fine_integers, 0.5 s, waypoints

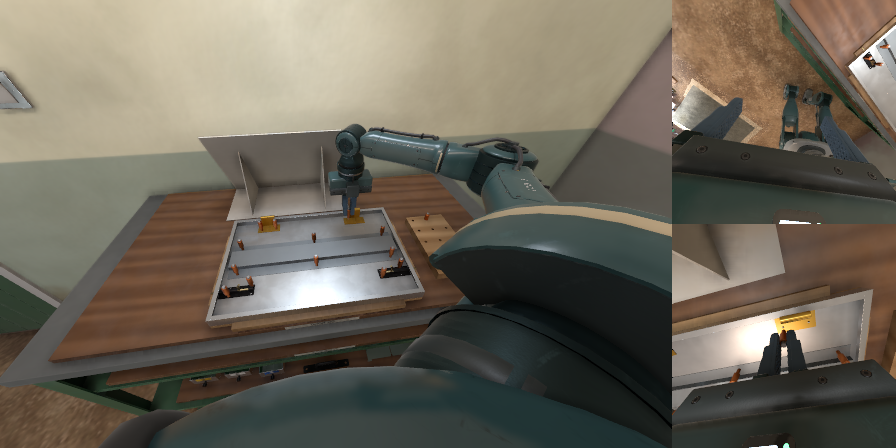R 475 -409 74, 0 0 -100, -51 -86 0, 10. L 333 249 372, 0 0 -100, 0 -100 0, 110. Base. Head -39 42. Camera 94 -53 486, 58 -47 -67, -63 -78 0
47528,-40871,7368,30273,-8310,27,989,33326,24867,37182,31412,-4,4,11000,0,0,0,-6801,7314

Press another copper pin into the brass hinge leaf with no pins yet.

47305,-40864,4892,30229,-8303,-168,4,33327,24866,37182,31412,-5,5,11000,-2,-3,-1,-6782,7293
